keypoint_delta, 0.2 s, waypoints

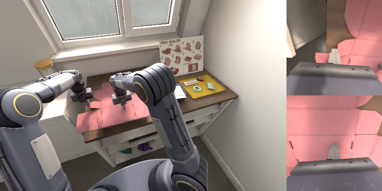R -129 581 438, 0 100 0, 93 0 37, 0. L -355 556 435, -1 100 0, 95 1 30, 0. Base. Head -18 47. Camera 1356, 0 73 68, 100 0 0

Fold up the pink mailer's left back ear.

R500509499500499499500499500 L521486507508500501499500498 B500500500 E501500
